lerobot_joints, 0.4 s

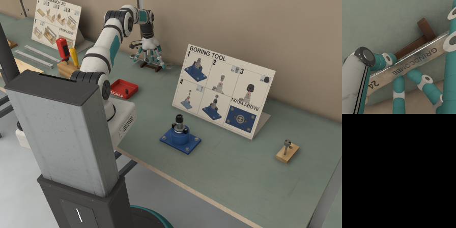R joints -11 73 44 -4 65 24, 774 125 864, -1 -7 -100, 98 -19 0, 25, tips 0 -20 146, 99 -32 141, 12 17 146, -12 17 146, -100 -33 140. Torso joints 731. Base. Camera -689 -634 1864, 70 32 -64, 38 -92 -5
{"j1.pos": -11.1, "j2.pos": 73.0, "j3.pos": 43.6, "j4.pos": -4.1, "j5.pos": 64.6, "j6.pos": 23.8, "grip.pos": 16, "thumb_x.pos": 0.0, "thumb_y.pos": -19.8, "thumb_z.pos": 145.7, "index_x.pos": 98.8, "index_y.pos": -32.4, "index_z.pos": 140.8, "middle_x.pos": 12.1, "middle_y.pos": 16.6, "middle_z.pos": 145.9, "ring_x.pos": -12.1, "ring_y.pos": 16.6, "ring_z.pos": 146.0, "little_x.pos": -100.1, "little_y.pos": -32.8, "little_z.pos": 139.8, "t1.pos": 730.7, "forward.pos": 0.0, "left.pos": 0.0, "turn_left.pos": 0.0}

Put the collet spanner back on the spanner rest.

{"j1.pos": -11.1, "j2.pos": 74.9, "j3.pos": 42.7, "j4.pos": -4.1, "j5.pos": 63.7, "j6.pos": 23.9, "grip.pos": 6, "thumb_x.pos": -1.0, "thumb_y.pos": -8.1, "thumb_z.pos": 138.8, "index_x.pos": 100.0, "index_y.pos": -32.7, "index_z.pos": 140.2, "middle_x.pos": 13.0, "middle_y.pos": 11.3, "middle_z.pos": 144.0, "ring_x.pos": -10.8, "ring_y.pos": 6.7, "ring_z.pos": 141.8, "little_x.pos": -99.7, "little_y.pos": -32.3, "little_z.pos": 140.6, "t1.pos": 730.8, "forward.pos": 0.2, "left.pos": 0.1, "turn_left.pos": 0.0}
